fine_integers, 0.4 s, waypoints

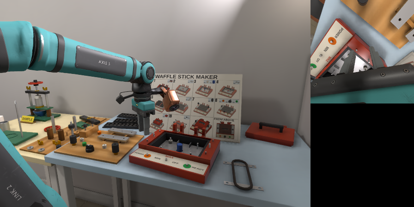R 350 -158 85, 0 -1 -100, 80 61 -1, 37. Camera -349 -310 368, 96 14 -24, 14 -99 -2
34994,-15806,8531,13941,28120,-190,3715

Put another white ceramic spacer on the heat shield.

34981,-791,6436,10824,29506,-9,3715
